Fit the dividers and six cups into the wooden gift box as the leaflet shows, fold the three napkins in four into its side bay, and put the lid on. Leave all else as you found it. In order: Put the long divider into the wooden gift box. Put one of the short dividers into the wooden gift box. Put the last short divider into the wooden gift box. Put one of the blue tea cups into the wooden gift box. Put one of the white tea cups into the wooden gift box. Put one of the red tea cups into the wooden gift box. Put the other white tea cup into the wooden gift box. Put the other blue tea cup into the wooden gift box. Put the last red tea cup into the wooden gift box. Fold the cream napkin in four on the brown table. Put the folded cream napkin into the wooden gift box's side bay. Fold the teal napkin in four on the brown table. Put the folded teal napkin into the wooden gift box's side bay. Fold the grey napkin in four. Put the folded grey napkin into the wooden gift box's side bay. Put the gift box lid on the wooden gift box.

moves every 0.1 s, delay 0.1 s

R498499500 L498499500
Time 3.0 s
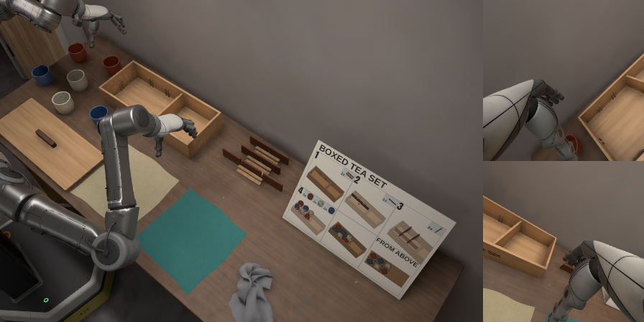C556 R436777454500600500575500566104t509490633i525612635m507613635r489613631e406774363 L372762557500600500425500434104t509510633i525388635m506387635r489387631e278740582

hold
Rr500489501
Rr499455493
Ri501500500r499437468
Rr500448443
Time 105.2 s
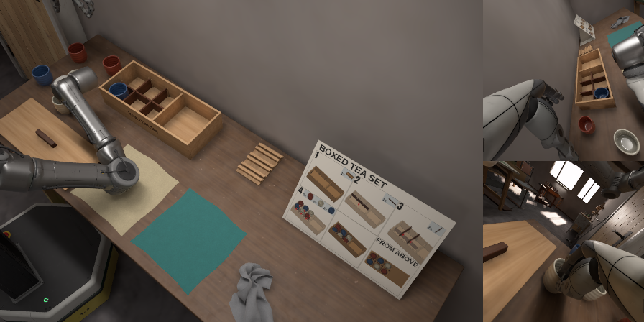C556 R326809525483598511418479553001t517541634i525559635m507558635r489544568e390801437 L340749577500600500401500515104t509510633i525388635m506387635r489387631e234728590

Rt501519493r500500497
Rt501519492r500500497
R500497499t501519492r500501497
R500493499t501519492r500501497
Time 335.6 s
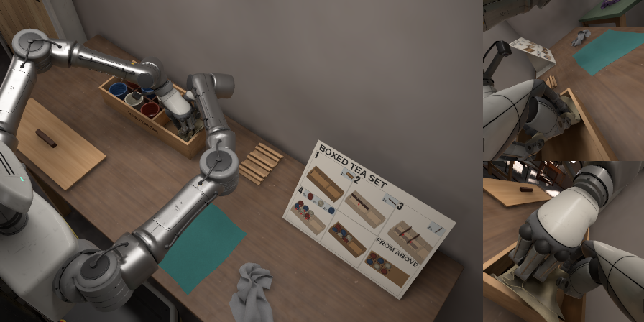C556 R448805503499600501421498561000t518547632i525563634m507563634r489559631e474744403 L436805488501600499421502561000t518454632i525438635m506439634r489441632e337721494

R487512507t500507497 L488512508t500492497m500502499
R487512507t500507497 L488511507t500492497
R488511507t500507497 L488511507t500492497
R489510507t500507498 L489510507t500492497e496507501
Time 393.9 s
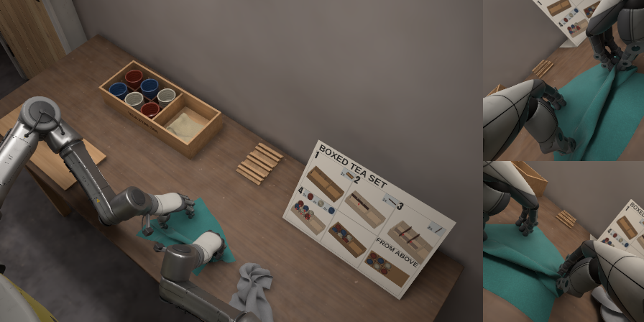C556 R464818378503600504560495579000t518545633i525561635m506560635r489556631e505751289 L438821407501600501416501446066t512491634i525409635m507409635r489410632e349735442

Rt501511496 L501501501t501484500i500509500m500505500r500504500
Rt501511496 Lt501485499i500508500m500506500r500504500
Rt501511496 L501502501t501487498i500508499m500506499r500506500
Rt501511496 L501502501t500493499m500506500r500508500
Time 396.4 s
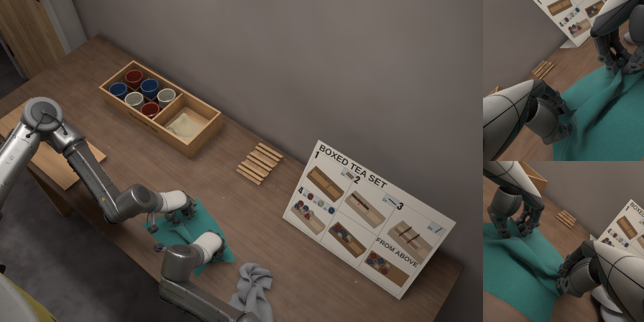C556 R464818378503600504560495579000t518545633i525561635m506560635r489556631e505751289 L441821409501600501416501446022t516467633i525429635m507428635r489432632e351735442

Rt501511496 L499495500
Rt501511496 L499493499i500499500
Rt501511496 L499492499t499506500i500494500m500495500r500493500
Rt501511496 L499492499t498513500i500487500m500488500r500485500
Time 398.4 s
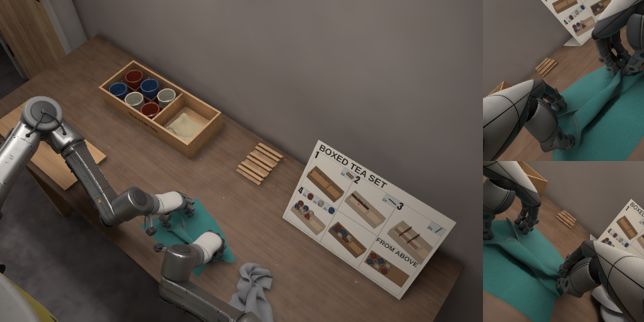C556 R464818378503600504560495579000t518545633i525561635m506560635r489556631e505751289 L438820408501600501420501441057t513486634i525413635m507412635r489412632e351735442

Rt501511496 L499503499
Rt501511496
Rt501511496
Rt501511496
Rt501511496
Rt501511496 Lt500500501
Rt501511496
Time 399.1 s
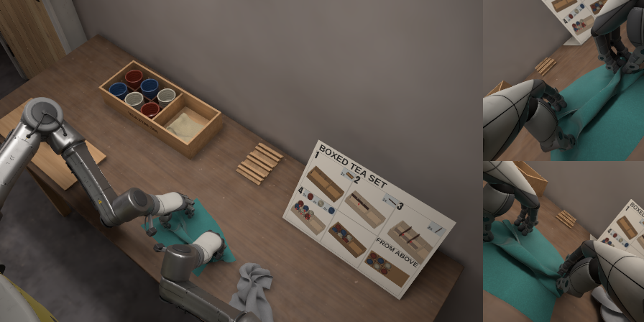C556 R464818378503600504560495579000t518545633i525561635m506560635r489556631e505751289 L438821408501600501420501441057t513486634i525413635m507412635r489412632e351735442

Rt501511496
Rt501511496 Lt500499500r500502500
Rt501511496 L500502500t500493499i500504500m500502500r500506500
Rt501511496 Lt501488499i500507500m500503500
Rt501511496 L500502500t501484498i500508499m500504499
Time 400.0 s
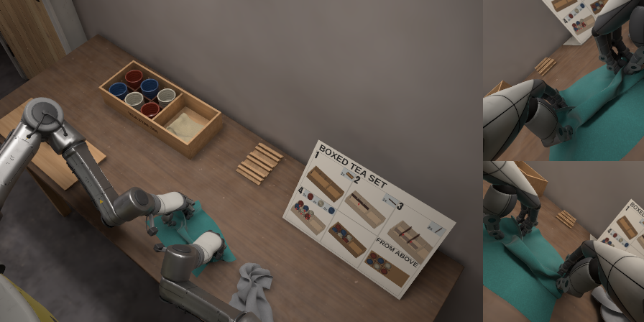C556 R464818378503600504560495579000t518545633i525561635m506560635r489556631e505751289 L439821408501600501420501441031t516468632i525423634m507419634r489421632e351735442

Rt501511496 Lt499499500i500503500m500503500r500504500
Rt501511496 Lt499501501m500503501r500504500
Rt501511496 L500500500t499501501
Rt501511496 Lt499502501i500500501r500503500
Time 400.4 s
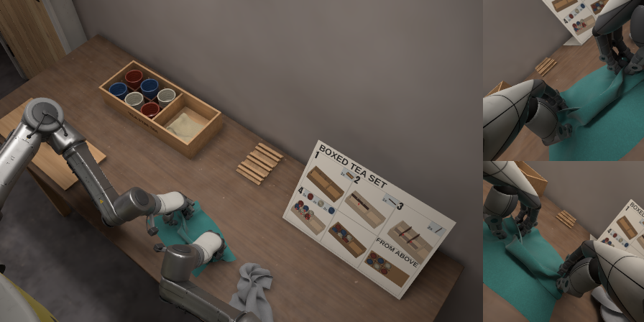C556 R464818378503600504560495579000t518545633i525561635m506560635r489556631e505751289 L439821408501600501420501441026t516468633i525427634m507424635r489427632e351735442

Rt501511496 L500501500t499500500i500501500m500502500
Rt501511496 L500501500t499501500i500501500r500502500
Rt501511496 L500501501t500497500i500502500m500502500r500502500
Rt501511496 Lt500492499i500505500m500503500
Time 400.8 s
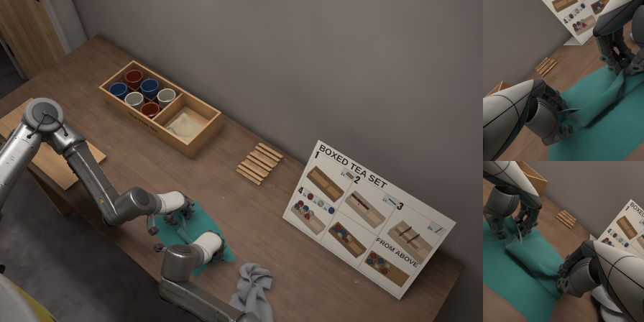C556 R464818378503600504560495579000t518545633i525561635m506560635r489556631e505751289 L440821408501600501420501441026t515469633i525427634m506425635r489429632e352735442

Rt501511496 L500501501t500490497i499506499m500503499
Rt501511496 Lt500490498i499506499m500504500r500502500
Rt501511496 Lt500494498i500504499r500503500
Rt501511496 L500500499501500499500t499496500m500503500
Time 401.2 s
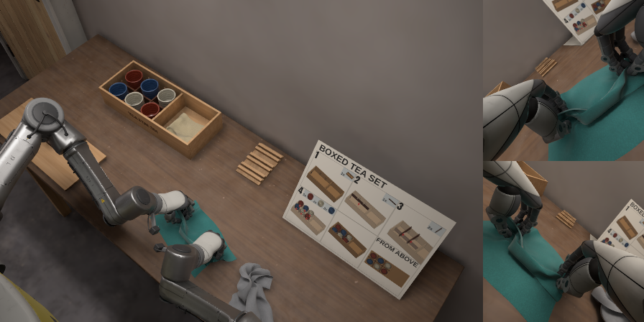C556 R464818378503600504560495579000t518545633i525561635m506560635r489556631e505751289 L440821409501600501420501441009t517458631i524435634m506430634r489432632e352735442

Rt501511496 Lt499499500i500502500r500503500
Rt501511496 L500500500500500500500t499502501i500500501
Rt501511496 L499500500t498504502i500499501m500500501r500502500
Rt501511496 Lt498505502i500498501r500502500
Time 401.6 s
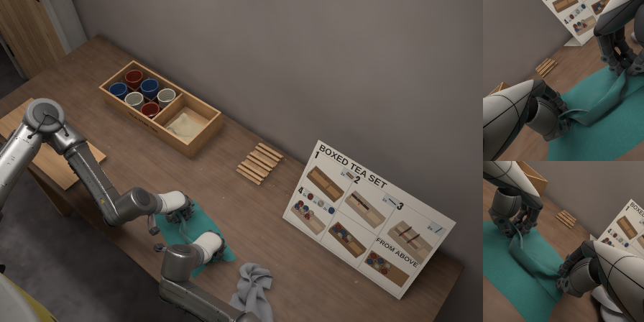C556 R464818378503600504560495579000t518545633i525561635m506560635r489556631e505751289 L440821409502600501420502441007t517458631i524436634m506432634r489434632e352736442

Rt501511496
Rt501511496 Lt499500500i500501500m500501500r500502500
Rt501511496 Lt500496499i500503500m500503500
Rt501511496 Lt500493498i500504499m500503499
Rt501511496 L499500499501500499500t500492498i500505499m500503500r500501500
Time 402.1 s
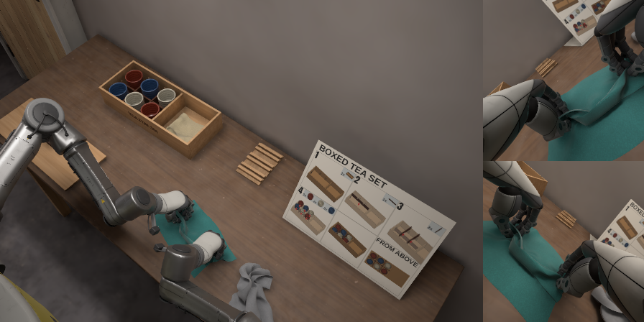C556 R464818378503600504560495579000t518545633i525561635m506560635r489556631e505751289 L440821409502600501420503440003t518456632i524438634m506435634r489437632e352736442

Rt501511496 Lt500494498m500503499r500501500
Rt501511496 Lt499496499i500503499r500502500
Rt501511496 L499500499500500499500t499495499i499504499m500502500
Rt501511496 Lt499495499m500502500
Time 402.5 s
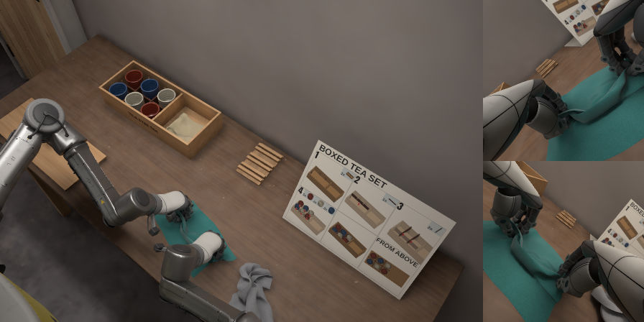C556 R464818378503600504560495579000t518545633i525561635m506560635r489556631e505751289 L440821409503600502420504441000t518454631i524439634m506436634r489439632e351737442

Rt501511496 L499500500501500499500t500495498r500501500
Rt501511496 L499500500501500499500t500494498i500505498m500503499r500502500
Rt501511496 L498500499501500499500t500494498
Rt501511496 L498500499501500498500t500494498
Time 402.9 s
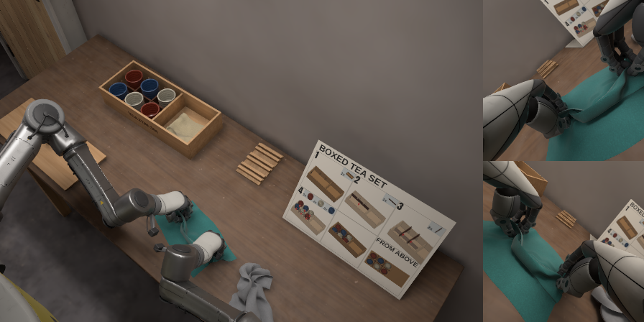C556 R464818378503600504560495579000t518545633i525561635m506560635r489556631e505751289 L440821409505600504420506441000t518454632i525439634m507437634r489441632e351737442

Rt501511496 Lt500494498i499505499
Rt501511496 Lt500494498
Rt501511496 Lt500494498
Rt501511496 Lt500494498r500501500
Rt501511496 Lt500493497i499506498m500503499
Rt501511496 Lt500493497
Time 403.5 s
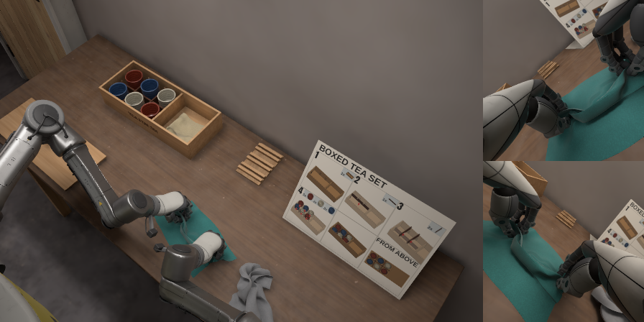C556 R464818378503600504560495579000t518545633i525561635m506560635r489556631e505751289 L440821409506600504420507441000t518454632i524440635m507438634r489442632e351738442

Rt501511496 Lt500493497
Rt501511496 Lt500493498
Rt501511496 Lt500493498
Rt501511496 L499499500t500493497
Rt501511496 L499497500t500493497
Rt501511496 L500494500t500493497e501494500
Rt501511496 L499492500t500493497e501493499
R500496499t501511496 L498491500t500493497e499493500
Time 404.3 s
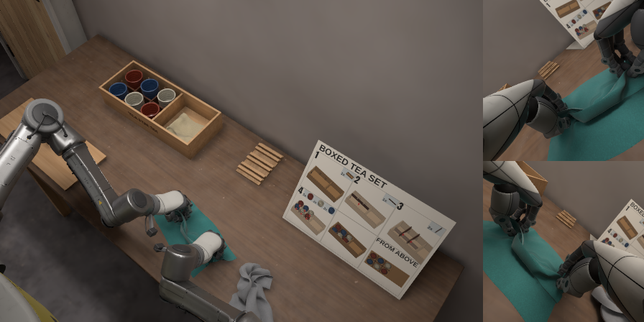C556 R464818378503600504560495579000t518545633i525561635m506560635r489556631e505751289 L440819409506600504420507441000t518454632i524440635m507438634r489442632e350736442

R499492499t501511496 L498489500t500493497e498493500
R499489499t501511496 L499487500t500493498e500490499
R499486499t501511496 L499485501t500492498
R500484500t501511496 L499484501t500492497
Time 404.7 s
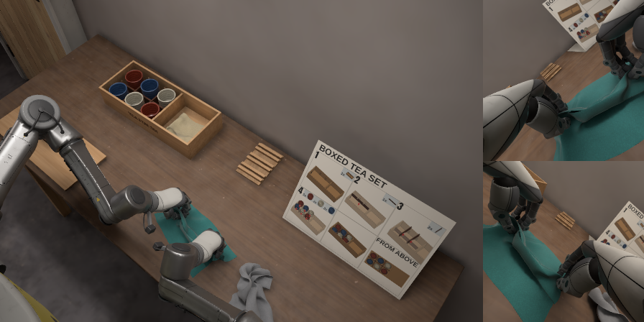C556 R464813378503600504560495580000t518545633i525561635m506560635r489556631e505748289 L440814410506600504420507441000t518454632i524440635m507438634r489442632e349732442

R499483500t501511496e501486501 L498483500t500493497
R499481500t501511496 L498481500t500493497
R499481499t501511496 L498481500t500492497r500501500
R499481499t501511496 L499482500t500492497
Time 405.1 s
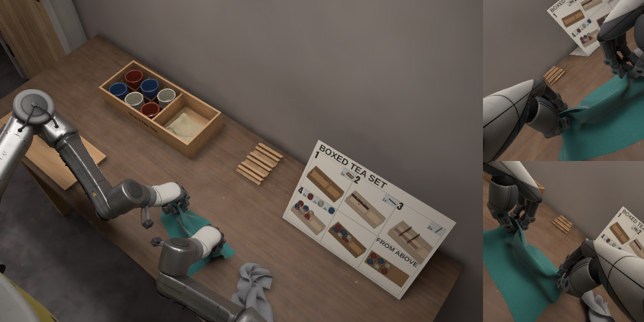C556 R464806378503600504560495580000t518545633i525561635m506560635r489556631e506743289 L439806410506600504420507441000t518454632i524440635m507438634r489442632e348726442

R499483499t501511496 L499483500t500492497
R499487500t501511496 L498487501t500492497
R499493500t501511496 L498493500t500492497
Rt501511496 Lt500492497
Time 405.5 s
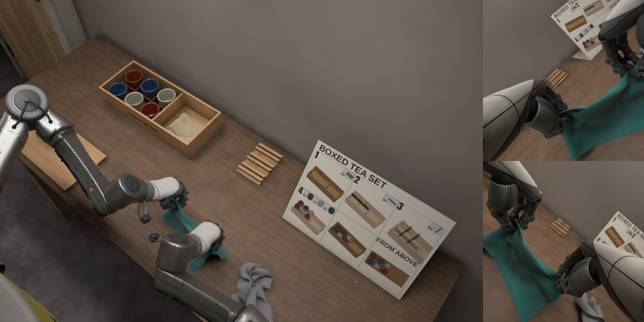C556 R464801378503600504560495579000t518545633i525561635m506561635r489556631e506739288 L439801410506600504420507441000t518454632i524440635m507438634r489443632e346723442

Rt501511496 Lt500492497
Rt501511496 Lt500492497
Rt501511496 Lt500492497
Rt501511496 Lt500492497
Rt501511496 Lt500492497
Rt501511496 Lt500492497
Rt501511496 Lt500492497
R500496500t501511496 L500497501t500492497
R501492501500499500500t501511496 L500494502500499500500t500492497e500493499
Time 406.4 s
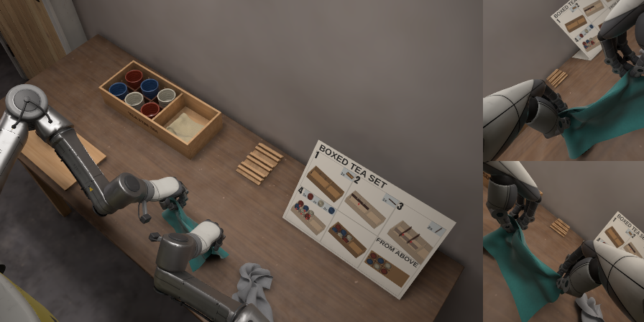C556 R464801378503600504560495580000t518545633i525561635m506561635r489556631e506739288 L439801410506600504420507441000t518454632i524440635m507438634r489443632e346722442

R502487503500498500500t501511496 L500490503t500492497
R503484504500498500500t501511496 L500488503500499501500t500492497
R504481504500498500500t501511496e500484497 L500487504500498501500t500492497
R504480505500497500500t501511496e499483498 L501486505499498501500t500492497
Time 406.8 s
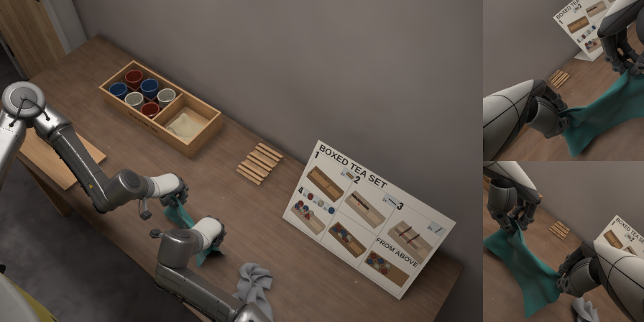C556 R466795379503600504558495581000t518545633i525561635m506561635r489556631e506734287 L440797412505600504421506439000t518454632i524440635m507438634r489443632e346718441

R504480505500497500500t501511496e499486498 L502488506t500492497
R504481506500497500500t501511496e500487497 L504491508500499500500t500492497
R506484507500497500500t501511496 L506494509t500492497
R508487509t501511496 L507496510500499500500t500492497
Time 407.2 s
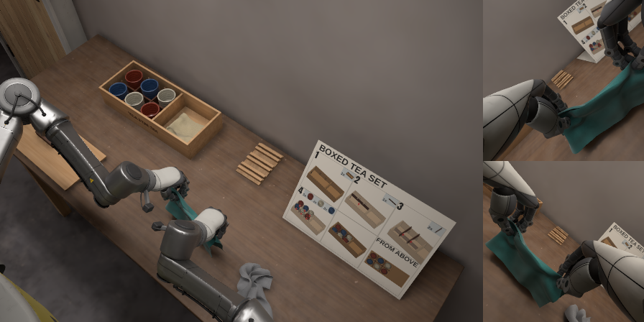C556 R468787382503600504555495584000t518545633i525561635m506561635r489556631e505727286 L441793415504600503422505438000t518454632i524440635m507438634r489443632e345715440

R510492512501499500500t501511496 L508498510t500492497
R511495514501499500500t501511496 L509499511t500492497
R512497514500499500500t501511496 L509500511t500492497
R512498515500499499500t501511496 L508499511t500492497
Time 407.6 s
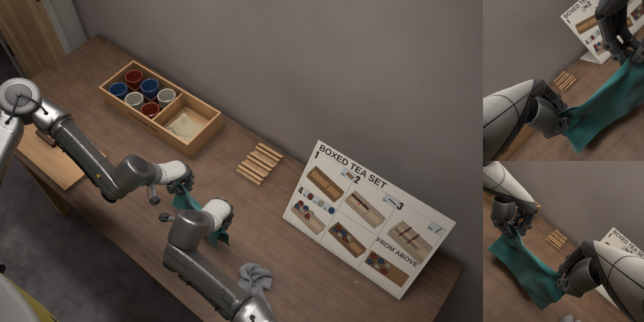C556 R473784388502600504553495585000t518545633i525561635m506561635r489556631e505727288 L445793420504600503422505437000t518454632i524440635m507438634r489443632e347715440

R512498515t501511496 L508498511501499500500t500492497e506499498
R512498515501499500500t501511496 L509499511t500492497e507499498
R512498514t501511496 L509499510t500492497e506501499
R511499512500499500500t501511496 L507499509t500492497
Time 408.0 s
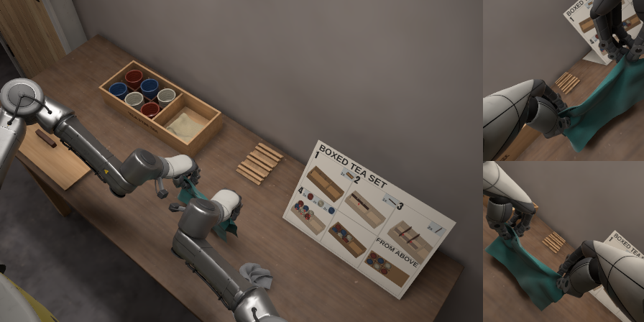C556 R479784395502600504552495586000t518545633i525561635m506561635r489556631e505727290 L450793425503600503423505437000t518454632i524440635m507438634r489443632e349715439

R508499509t501511496 L505499507t500492497
R505499506t501511496 L503500505t500492497
R501501502501500499500t501511496 L500501501500500499500t500492497
R498503499t501511496 L498503499t500492497
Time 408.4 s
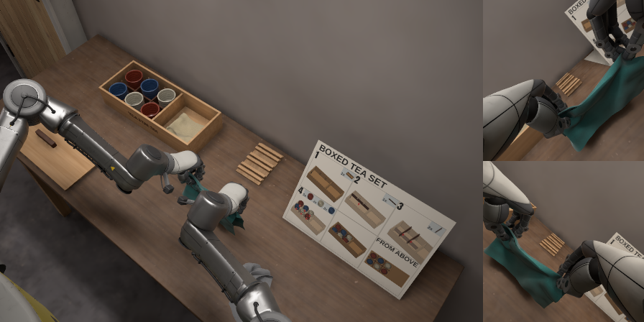C556 R482784398503600504551495586000t518545633i525561635m506561635r489556631e504727292 L452793428504600503423505437000t518454632i524440635m507438634r489443632e350716439

R496506496502500499500t501511496 L497505497501499499500t500492497
R495509495t501511496 L496507496t500492497
R495511494502500499500t501511496e501506498 L496509495501500499500t500492497
R494511494t501511496e502507497 L495510495t500492497
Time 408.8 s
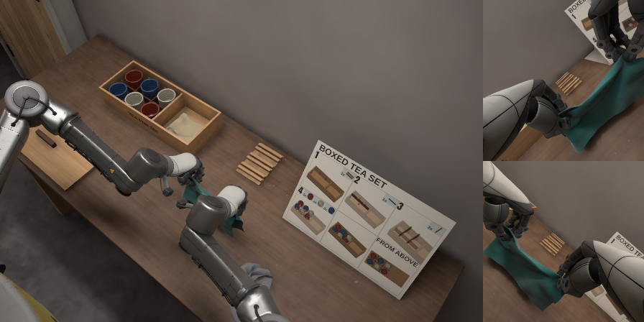C556 R481788397504600506551493586000t518545633i525561635m506561635r489556631e505730291 L451796427505600504423506436000t518454632i524440635m507438634r489443632e349718440

R493510493502500499500t501511496e501511498 L494509494501500498500t500492497
R492510492502500499500t501511496e502511496 L495508494t500492497
R493509491502500498500t501511496 L494508493501500498500t500492497
R492508490503500498500t501511496 L493508492502500498500t500492497
